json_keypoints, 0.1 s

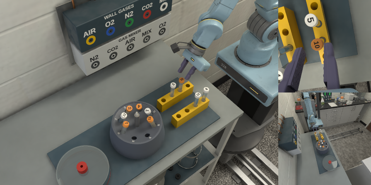R 481 -28 156, 52 -2 -85, -3 -100 0, 30. Base. Camera 1033 479 966, -35 -50 -79, -82 58 -1
{"arm": {"points": [419.2, -25.9, 258.7, 482.3, -2.9, 156.1, 480.7, -53.2, 156.2]}, "base": [0.0, 0.0, 0.000]}

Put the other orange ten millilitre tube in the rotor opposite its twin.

{"arm": {"points": [423.1, -25.8, 251.4, 485.8, -2.4, 148.7, 484.2, -52.8, 148.6]}}
